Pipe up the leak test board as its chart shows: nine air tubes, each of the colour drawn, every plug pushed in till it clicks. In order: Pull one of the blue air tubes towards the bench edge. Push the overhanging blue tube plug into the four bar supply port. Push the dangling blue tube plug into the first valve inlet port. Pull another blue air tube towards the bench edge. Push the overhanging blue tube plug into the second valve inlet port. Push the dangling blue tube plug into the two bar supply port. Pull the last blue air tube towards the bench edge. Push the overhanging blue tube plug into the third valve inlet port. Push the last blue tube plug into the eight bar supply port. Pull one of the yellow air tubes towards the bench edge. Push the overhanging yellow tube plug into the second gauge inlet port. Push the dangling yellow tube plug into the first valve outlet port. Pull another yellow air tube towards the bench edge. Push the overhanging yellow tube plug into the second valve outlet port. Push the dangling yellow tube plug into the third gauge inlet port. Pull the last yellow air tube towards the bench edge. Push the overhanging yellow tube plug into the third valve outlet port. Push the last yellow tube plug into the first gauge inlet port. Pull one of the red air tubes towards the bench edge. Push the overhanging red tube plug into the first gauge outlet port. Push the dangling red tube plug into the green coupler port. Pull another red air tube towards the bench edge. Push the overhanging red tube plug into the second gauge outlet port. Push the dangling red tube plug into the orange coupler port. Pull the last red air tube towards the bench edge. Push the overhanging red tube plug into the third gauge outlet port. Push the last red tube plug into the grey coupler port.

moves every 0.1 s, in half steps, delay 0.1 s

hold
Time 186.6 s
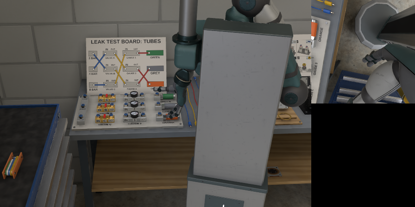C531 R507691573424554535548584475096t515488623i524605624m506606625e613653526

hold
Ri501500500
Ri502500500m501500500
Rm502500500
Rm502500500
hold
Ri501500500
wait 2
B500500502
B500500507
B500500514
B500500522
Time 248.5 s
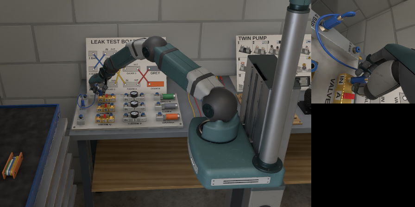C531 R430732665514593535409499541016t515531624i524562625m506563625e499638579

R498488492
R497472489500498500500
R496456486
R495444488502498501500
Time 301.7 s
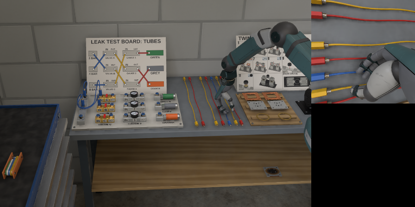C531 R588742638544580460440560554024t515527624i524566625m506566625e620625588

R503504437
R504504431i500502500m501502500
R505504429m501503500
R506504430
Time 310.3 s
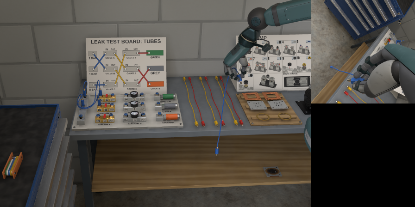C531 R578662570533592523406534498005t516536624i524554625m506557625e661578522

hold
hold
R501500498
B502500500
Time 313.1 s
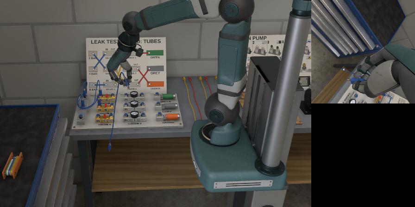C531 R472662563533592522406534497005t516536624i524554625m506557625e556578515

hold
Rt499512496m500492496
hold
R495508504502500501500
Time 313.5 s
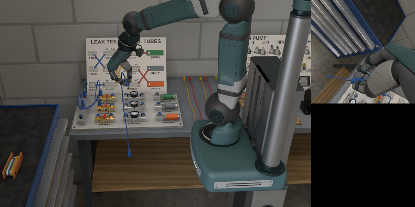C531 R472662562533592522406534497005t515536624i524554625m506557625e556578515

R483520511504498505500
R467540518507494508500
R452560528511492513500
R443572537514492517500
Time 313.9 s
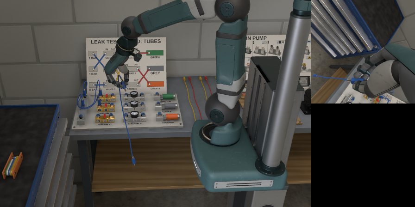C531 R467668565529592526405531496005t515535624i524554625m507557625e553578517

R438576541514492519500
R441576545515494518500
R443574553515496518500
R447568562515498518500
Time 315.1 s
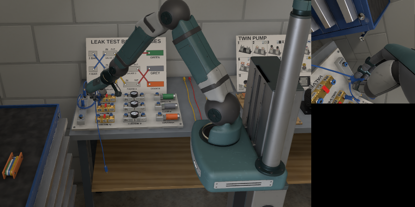C531 R437706607503585553400504500005t515535624i523554625m507557625e514594545

R482546549511502506500
R487548532
R492552518505500503500
R495552509
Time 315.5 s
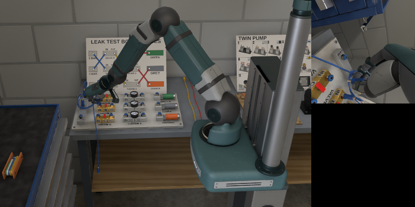C531 R433716616501582557400501502005t515535624i523554625m507557625e507603553

R498548504i499494498m499492497
R500536500
hold
hold
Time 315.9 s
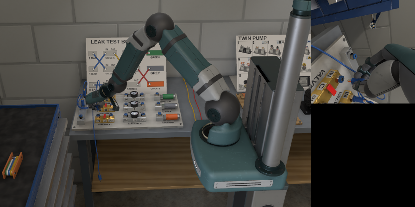C531 R433725617501581558400500501005t515535624i523554625m506557626e503609557

hold
hold
R500502500
R501508498496504503500
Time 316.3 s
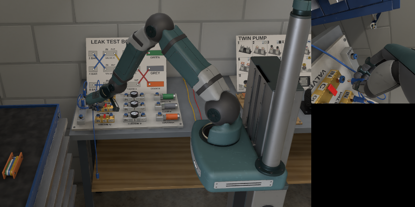C531 R433725617501581558400500501005t515535624i523554625m506557626e503609557

R502516496494506506500
R502516496495506504500
R501512498
R499506502
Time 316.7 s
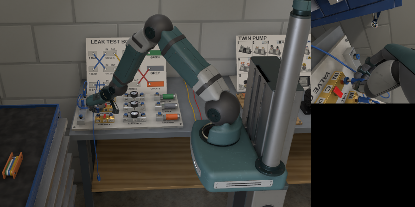C531 R433728617501583556400497505005t515535624i523554625m506557626e502610558

R497504505
R496504507
R496504507
R498506504
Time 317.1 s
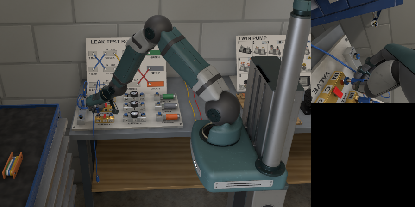C531 R433729618501583556400498505005t515535624i523553625m506557626e501612558

hold
R502506496
R503510495
hold
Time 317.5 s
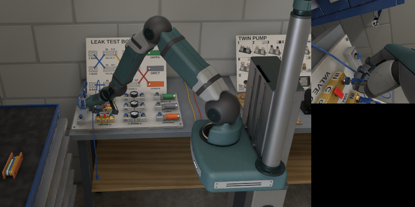C531 R433729617501583556400497505005t515535624i523553625m506557626e501612559

hold
hold
hold
hold
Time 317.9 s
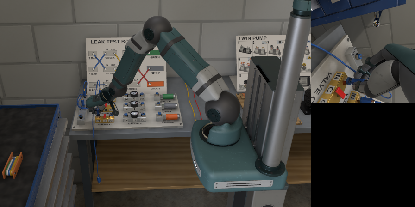C531 R433730617500583556400497505005t515535624i523553625m506557626e501612559

R503504499t503521492i498490496m500488494
Rt504527489i497487495m499485493
R503508499t504527488i497487494
R503510499t503528488
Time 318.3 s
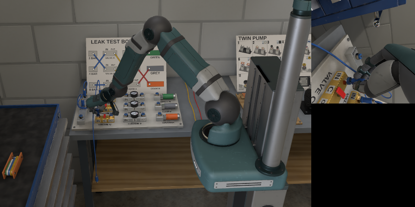C531 R433730617500583556400497505004t515536624i523552625m506556626e501612559

R503514499m500485492
R502516501
R504520502
R504522502
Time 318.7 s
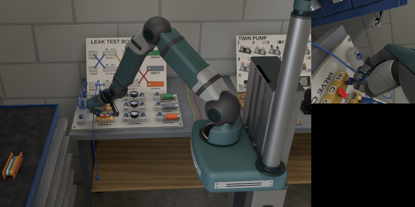C531 R433730617500583556400497505001t514538623i523551624m503557626e501613559

R504526502
R504526502
R504522502
R504522502
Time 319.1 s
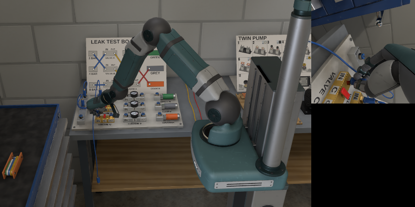C531 R434732617500583556400496505001t514538623i523551624m503557626e500614559

hold
hold
R499502502500500500500
hold
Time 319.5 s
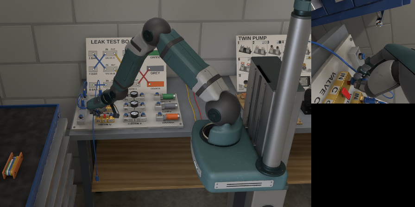C531 R434732617500583556400496505001t514539623i523551624m503558626e500614559

hold
hold
hold
R500500500
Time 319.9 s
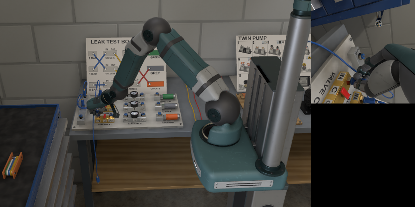C531 R434732617500583556400496505001t515539623i523551624m503557626e500613559

hold
hold
hold
R500500500
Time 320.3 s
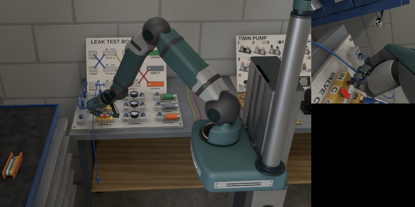C531 R434732617500583556400496505001t515539623i523551624m503557626e500613559

hold
hold
hold
Rt503524489i497489495
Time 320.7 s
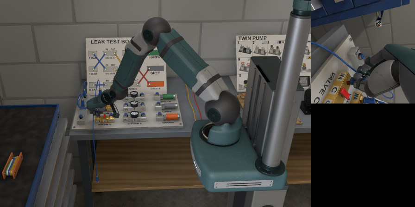C531 R434732617500583556400496505001t515539623i523551624m503557626e500613559

Rt502516494i498495498m502488494
Rt501502499i500505500m503498497
Rt500493501i501511501m502504499
Rt500492501i501512501m502505499
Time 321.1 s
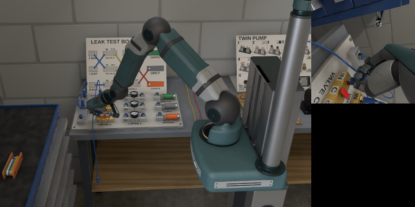C531 R434732617500583556400496505003t515538623i523552624m505559626e500613559

Rt500492501i501511501m501504499
Rt500496500i500504500m502503499
Rt500499500i499500500
Ri500499500
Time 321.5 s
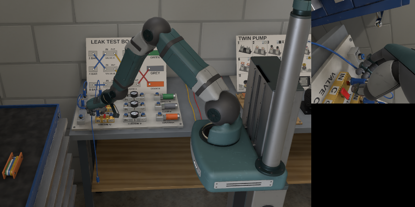C531 R433732617500583556400496505019t515530624i524564625m507563624e500613559

Ri500499500
Rt500501500m500501501
hold
hold
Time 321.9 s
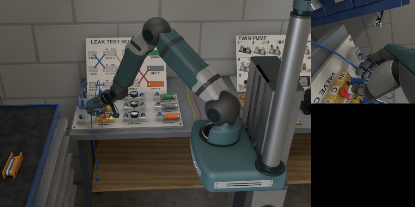C531 R433732617500583556400496505018t515530624i524563625m507564625e500613559

Rm500500501
R499498497t500495500i500504500m499505500
R501494494498500499500m499505500
R501484487498498499500t500496500m499506500
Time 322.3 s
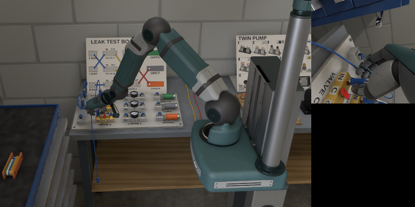C531 R434731616500583556400497505024t515528624i524566625m506567625e501613559

R501468482500496500500
R498452478m500501500
R499444477500496500500m500498500
R502436471500496500500
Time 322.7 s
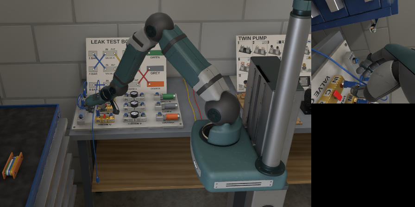C531 R433724613499583556400496503027t515526624i524567625m506570625e503608556

R504426459500494500500
R513432439501490498500
R523458417504486497500
R530494405502484496500
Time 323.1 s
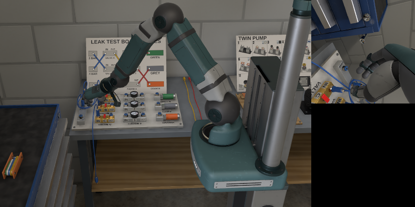C531 R436710600495582557400497495026t515526624i524567625m506568625e511595545

R530526405502484496500
R526552416502484496500
R520578435501488498500
R513596455501492498500
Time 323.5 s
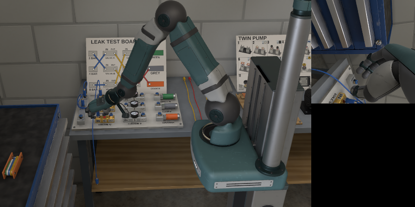C531 R441719583490581558401499485026t515526624i524567625m506568625e509596541

R507606474
R503608486500498500500
R501610494
R499608497
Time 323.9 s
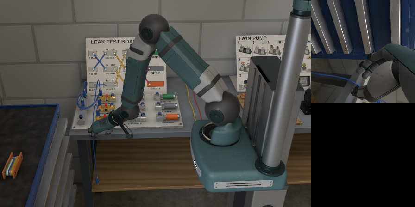C531 R442738580489581558401499483026t515526624i524567625m506568625e498606546

R499608497
R499608497
R501610498
R501608498
